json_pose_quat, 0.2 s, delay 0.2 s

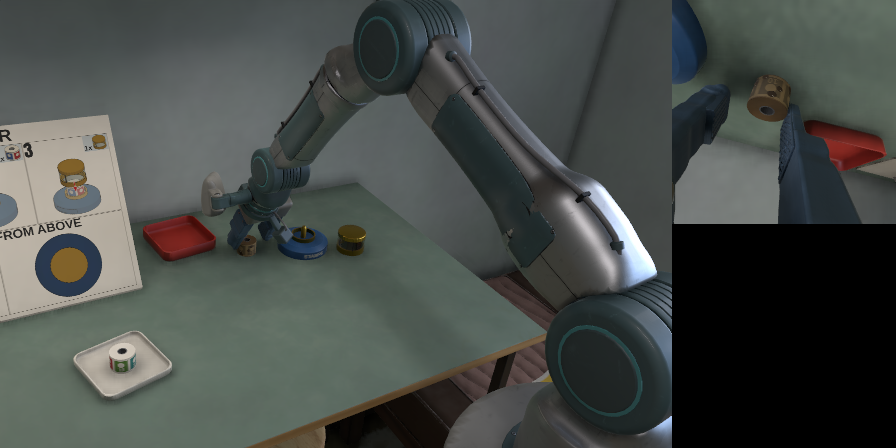R 793 16 870, 54 1 -84, -2 100 0, 52. Base. Camera -185 537 1553, 69 -53 -50, -56 -82 11
{"arm": {"position": [0.793, 0.016, 0.870], "rotation": [0.280, -0.010, 0.960, 0.004], "gripper": 0.052}, "base": [0.000, 0.000, 0.000]}

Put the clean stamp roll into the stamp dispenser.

{"arm": {"position": [0.787, 0.029, 0.896], "rotation": [0.280, -0.018, 0.960, 0.006]}}
